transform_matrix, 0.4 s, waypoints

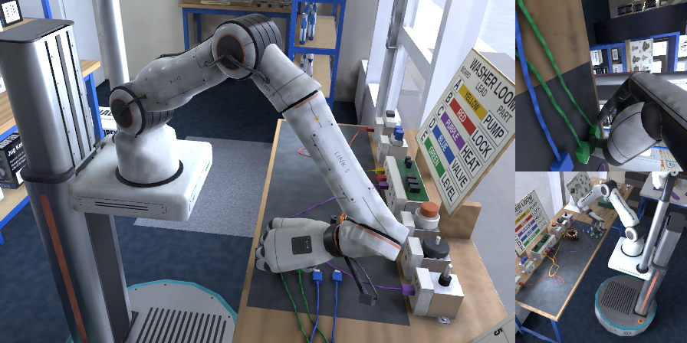R 410 -167 870, -23 64 -73, -96 -28 5, 17, tips 20 40 176, 22 95 178, 9 62 105, -14 58 93, -30 56 84. Base. Camera 434 -894 1555, -9 85 -52, 99 12 3
matrix: 0.174 -0.957 -0.231 0.410 -0.716 -0.284 0.638 -0.167 -0.676 0.054 -0.735 0.870; gripper: 0.017; thumb: 0.020 0.040 0.176; index: 0.022 0.095 0.178; middle: 0.009 0.062 0.105; ring: -0.014 0.058 0.093; little: -0.030 0.056 0.084
base: 0.000 0.000 0.000

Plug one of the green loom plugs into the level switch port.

matrix: 0.173 -0.957 -0.233 0.412 -0.716 -0.285 0.637 -0.166 -0.676 0.057 -0.734 0.869; gripper: 0.010; thumb: 0.021 0.044 0.177; index: 0.021 0.088 0.178
